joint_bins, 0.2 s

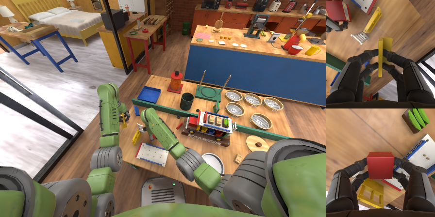R joints -33 -8 53 53 138 121 -25, 442 40 75, 1 0 -100, -96 -30 -1, 51, tips 18 -33 146, 18 34 146, -18 33 146, -18 -34 146. L joints 3 -6 65 58 113 156 34, 517 222 204, 1 -1 -100, -25 97 -1, 2, tips 18 9 145, 18 -9 146, -18 -9 146, -18 9 146. Torso joints 832. Base. Camera 108 -6 831, 60 -6 -80, -9 -100 0

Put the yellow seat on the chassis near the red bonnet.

129 125 146 128 115 152 117 74 128 128 128 128 128 128 128 128 128 128 128 128 134 117 136 131 126 130 120 0 128 128 128 128 128 128 128 128 128 128 128 128 128 128 128 128
